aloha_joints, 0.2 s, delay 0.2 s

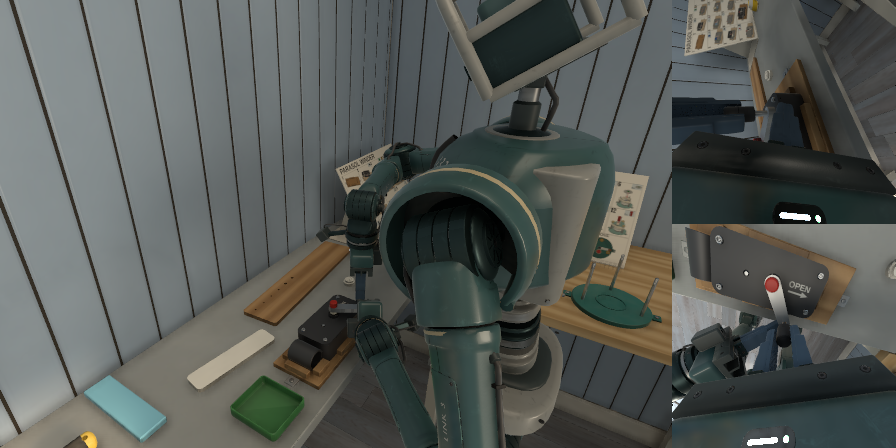R joints 76 19 -95 120 -105 88 72, 292 -12 983, -1 0 -100, 50 -87 -1, 19. L joints -25 26 -35 129 -153 33 -115, 273 -2 924, 51 -74 -44, -24 36 -90, 0. Torso joints 502. Base. Camera -48 632 1494, 48 -76 -43, -84 -54 1
[-0.436, 0.450, -0.608, 2.257, -2.673, 0.572, -2.007, 0.00, 1.328, 0.325, -1.657, 2.100, -1.838, 1.543, 1.265, 0.17, 0.502, 0.000, 0.000, 0.000]

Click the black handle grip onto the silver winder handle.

[-0.436, 0.451, -0.608, 2.257, -2.673, 0.571, -2.007, 0.00, 1.315, 0.325, -1.671, 2.091, -1.859, 1.531, 1.261, 0.00, 0.502, 0.000, 0.000, 0.000]
